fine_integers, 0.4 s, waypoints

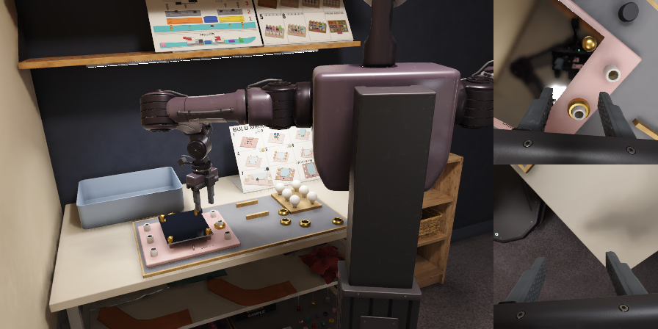R 426 -140 922, 0 0 -100, 99 -14 0, 69. L 312 506 882, 0 0 -100, 86 -51 0, 53. Base. Camera -868 169 1459, 93 14 -34, 14 -99 -4
42572,-13985,92166,-23726,-20551,-4,6918,31203,50590,88233,27269,15557,19,5294,0,0,0

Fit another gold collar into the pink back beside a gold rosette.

42678,-13868,92120,-23723,-20554,9,6918,35425,61123,87875,30709,6601,2,5447,8,-2,-4
